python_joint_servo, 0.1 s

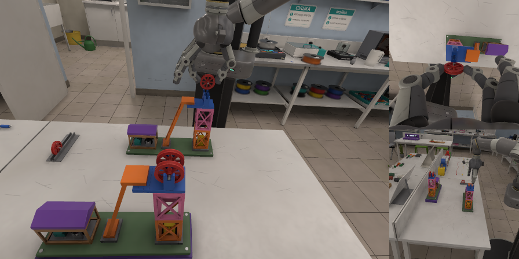R joints -82 57 -105 127 25 97 -7, 433 48 297, 0 0 -100, 35 -94 0, 43, tips 0 -35 176, 30 99 174, 0 32 178, -30 99 174. Torso joints 785. Camera 1021 162 521, -79 -19 -59, -29 95 8
arm.servo_j([-1.440, 0.989, -1.839, 2.222, 0.440, 1.695, -0.116])
arm.gripper.move(0.043)
arm.move_thumb(0.000, -0.035, 0.176)
arm.move_index(0.030, 0.099, 0.174)
arm.move_middle(0.000, 0.032, 0.178)
arm.move_ring(-0.030, 0.099, 0.174)
torso.move(0.785)

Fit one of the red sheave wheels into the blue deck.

arm.servo_j([-1.435, 0.988, -1.832, 2.225, 0.450, 1.691, -0.118])
arm.gripper.move(0.028)
arm.move_thumb(0.000, -0.030, 0.175)
arm.move_index(0.030, 0.099, 0.173)
arm.move_middle(0.000, 0.024, 0.176)
arm.move_ring(-0.030, 0.098, 0.174)
